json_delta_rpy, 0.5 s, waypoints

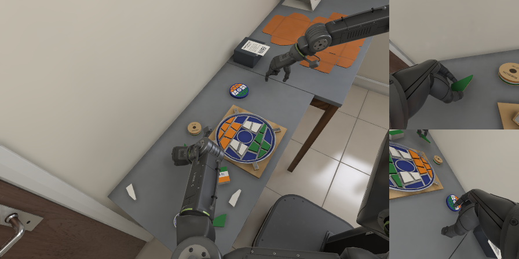R 463 -328 115, 0 0 -100, 88 48 0, 37, tips 12 5 105, 13 73 105, 5 37 62, -8 34 55, -18 33 50. L 595 117 53, 17 -30 -94, -87 -50 0, 13, tips 13 -20 104, 13 -55 106, 5 -37 60, -8 -34 53, -18 -33 49. Base. Camera 301 350 757, 39 -40 -83, -81 -58 -9

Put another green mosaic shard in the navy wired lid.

{"right": {"position": {"x": 0.1, "y": -0.6, "z": -0.3}, "thumb": {"thumb_x": 0.1, "thumb_y": 0.1, "thumb_z": 0.0}, "index": {"index_x": 0.0, "index_y": 0.5, "index_z": 0.0}, "middle": {"middle_x": -0.1, "middle_y": -0.2, "middle_z": -0.5}, "ring": {"ring_x": 0.0, "ring_y": 0.0, "ring_z": -0.6}, "little": {"little_x": 0.1, "little_y": 0.0, "little_z": 0.0}}, "left": {"position": {"x": -143.3, "y": -165.1, "z": 15.6}, "rotation": {"roll": 0.0, "pitch": 0.1, "yaw": -10.4}, "grip": 0.00, "thumb": {"thumb_x": 0.8, "thumb_y": -3.8, "thumb_z": -0.3}, "index": {"index_x": 0.1, "index_y": 3.5, "index_z": -0.7}, "middle": {"middle_x": -0.1, "middle_y": 0.1, "middle_z": 0.3}, "ring": {"ring_x": 0.0, "ring_y": 0.4, "ring_z": 0.3}, "little": {"little_x": 0.2, "little_y": 0.0, "little_z": -0.1}}, "base": {"forward": -0.1, "left": 0.0, "turn_left": 0.0}}
